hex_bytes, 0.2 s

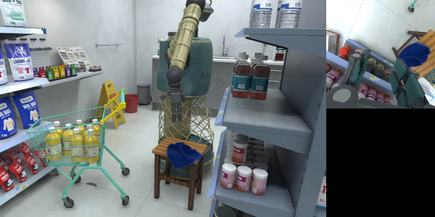R 85 417 1200, 10 100 0, 4 0 100, 55. Base. Camera 1195, 1 29 96, 100 -2 0

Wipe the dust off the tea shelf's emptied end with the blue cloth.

78A9F68A07F97DE78D828800800800
